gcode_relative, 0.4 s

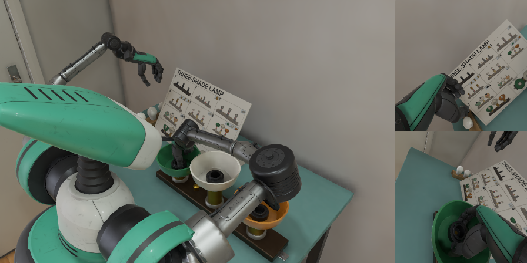R 417 159 95, -1 0 -100, 58 82 -1, 47, tips 15 15 124, 24 78 125, 6 77 125, -10 42 56, -22 41 51. L 538 430 272, 14 -3 -99, -96 25 -15, 27, tips 15 -25 125, 21 -68 125, 4 -67 125, -13 -68 122, -27 -71 109. Base. Camera -137 -504 823, 57 59 -57, 71 -70 -1

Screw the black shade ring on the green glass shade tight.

T1 G91 G1 X0.4 Y0.1 Z0.1 A0.1 B-0.4 C-43.2 S32.7
T2 G91 G1 X0.0 Y0.0 Z0.0 A0.0 B0.0 C0.0 S27.1
